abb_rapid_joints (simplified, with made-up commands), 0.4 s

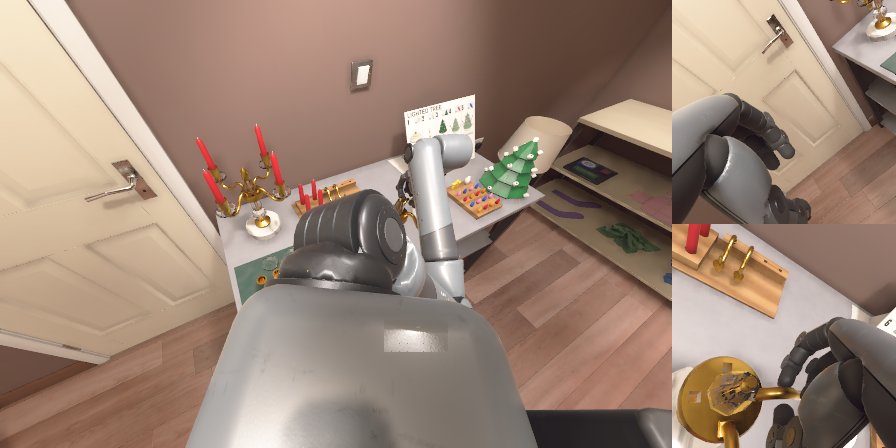R joints -40 -2 91 126 48 -96 -8, -113 -592 200, -9 20 -98, 33 -92 -21, 5, tips 17 31 108, 25 62 109, 6 44 75, -13 40 66. L joints 62 75 -38 125 99 -68 4, 509 102 410, 2 -1 -100, -48 88 -1, 39, tips 17 -19 124, 26 -75 125, 6 -75 125, -13 -40 67. Torso joints 718. Base. Head -84 50. Camera 58 -76 688, 7 -64 -77, -99 -10 0
T_ROB_R: MoveAbsJ [-40.3,-1.7,91.2,125.7,48.2,-95.8,-7.6], v10, fine, tool0;
T_ROB_R: g_MoveTo 5.0;
T_ROB_R: Set_thumb [17.2,31.3,107.6];
T_ROB_R: Set_index [25.3,61.9,108.8];
T_ROB_R: Set_middle [5.6,43.7,74.8];
T_ROB_R: Set_ring [-13.1,40.4,66.4];
T_ROB_L: MoveAbsJ [62.2,74.7,-38.5,125.0,98.7,-67.6,3.9], v10, fine, tool0;
T_ROB_L: g_MoveTo 39.4;
T_ROB_L: Set_thumb [17.3,-18.8,123.7];
T_ROB_L: Set_index [26.1,-74.6,124.7];
T_ROB_L: Set_middle [5.6,-74.7,124.9];
T_ROB_L: Set_ring [-13.1,-40.3,66.6];
Set_torso [717.7];
Set_base [0.0,0.0,0.0];
Set_head [-84.0,50.0];

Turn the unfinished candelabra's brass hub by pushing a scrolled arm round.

T_ROB_R: MoveAbsJ [-30.5,-3.3,96.9,128.2,34.4,-100.7,1.3], v100, fine, tool0;
T_ROB_R: g_MoveTo 4.9;
T_ROB_R: Set_thumb [17.4,31.1,107.7];
T_ROB_R: Set_index [25.3,61.0,108.8];
T_ROB_R: Set_middle [5.6,43.7,74.6];
T_ROB_R: Set_ring [-13.2,40.5,66.4];
T_ROB_L: g_MoveTo 39.5;
T_ROB_L: Set_thumb [17.3,-18.9,123.7];
T_ROB_L: Set_index [26.2,-74.7,124.7];
T_ROB_L: Set_middle [5.6,-74.8,124.9];
T_ROB_L: Set_ring [-13.2,-40.5,66.6];
Set_base [0.2,0.0,0.0];
